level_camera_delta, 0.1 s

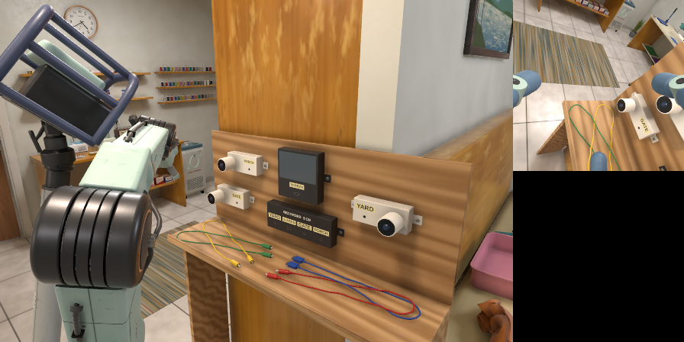R -272 205 893, -25 38 89, 96 -3 28, 107, tips 0 -64 147, 52 30 147, -52 30 147. Base. Camera 1393, -1 27 96, 100 3 0

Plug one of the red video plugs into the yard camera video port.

R515502502504489491482t500507500i490494500m510494500 B500500500
